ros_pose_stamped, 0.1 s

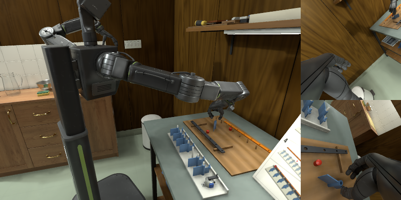R 533 -392 879, 25 7 -97, -26 97 0, 26, tips 13 20 104, 20 58 105, 5 59 105, -9 34 55, -18 33 50. L 292 359 1231, 0 0 -100, -90 43 0, 81, tips 13 10 103, 18 -89 104, 3 -90 105, -11 -90 102, -24 -88 86. Camera -208 -868 1310, 52 77 -36, 82 -58 -4
right_pose: {position: {x: 0.5334, y: -0.3920, z: 0.8792}, orientation: {x: -0.129, y: 0.983, z: 0.018, w: 0.129}}
right_gripper: {position: 0.0256}
right_thumb: {thumb_x: 0.0127, thumb_y: 0.0202, thumb_z: 0.1045}
right_index: {index_x: 0.0204, index_y: 0.0583, index_z: 0.1052}
right_middle: {middle_x: 0.0054, middle_y: 0.0585, middle_z: 0.1053}
right_ring: {ring_x: -0.0086, ring_y: 0.0343, ring_z: 0.0551}
right_little: {little_x: -0.0176, little_y: 0.0329, little_z: 0.0500}
left_pose: {position: {x: 0.2920, y: 0.3594, z: 1.2308}, orientation: {x: 0.535, y: -0.845, z: 0.001, w: 0.003}}
left_gripper: {position: 0.0806}
left_thumb: {thumb_x: 0.0127, thumb_y: 0.0104, thumb_z: 0.1033}
left_index: {index_x: 0.0177, index_y: -0.0891, index_z: 0.1042}
left_middle: {middle_x: 0.0033, middle_y: -0.0896, middle_z: 0.1052}
left_ring: {ring_x: -0.0105, ring_y: -0.0901, ring_z: 0.1021}
left_little: {little_x: -0.0237, little_y: -0.0879, little_z: 0.0857}

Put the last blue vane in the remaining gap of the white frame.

right_pose: {position: {x: 0.5334, y: -0.3926, z: 0.8724}, orientation: {x: -0.129, y: 0.983, z: 0.018, w: 0.129}}
right_gripper: {position: 0.0257}
right_thumb: {thumb_x: 0.0129, thumb_y: 0.0202, thumb_z: 0.1045}
right_middle: {middle_x: 0.0054, middle_y: 0.0584, middle_z: 0.1053}
right_little: {little_x: -0.0173, little_y: 0.0330, little_z: 0.0501}
left_pose: {position: {x: 0.2918, y: 0.3596, z: 1.2308}, orientation: {x: 0.535, y: -0.845, z: 0.001, w: 0.003}}
